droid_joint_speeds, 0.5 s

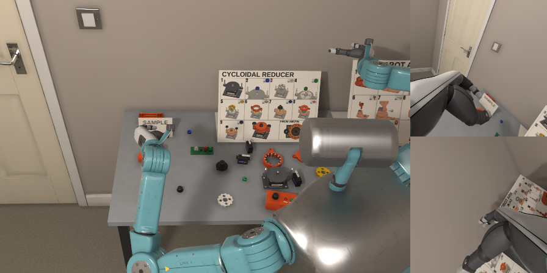R joints 30 129 16 133 -113 75 0, 487 -389 503, 97 8 -22, 4 -98 -20, 96, tips 15 -12 123, 21 106 124, 4 106 125. L joints 57 47 -12 118 53 -75 91, 604 243 336, 43 -77 -47, -85 -52 6, 20, tips 15 -21 124, 16 -68 125, 6 -44 73. Torso joints 205. Base. Camera -226 641 1216, 59 -40 -70, -54 -84 4

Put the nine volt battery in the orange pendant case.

[0.00, 0.00, 0.00, 0.00, 0.00, 0.00, 0.00, 0.00, 0.000, 0.000, 0.000, 0.000, 0.000, 0.000, 0.000, 0.000, 0.000, -0.18, -0.01, -0.15, 0.19, -0.73, -0.34, 0.52, 0.77, 0.000, 0.002, 0.002, -0.001, -0.006, 0.001, 0.000, 0.002, 0.000, 0.000, 0.000, 0.000, 0.000]
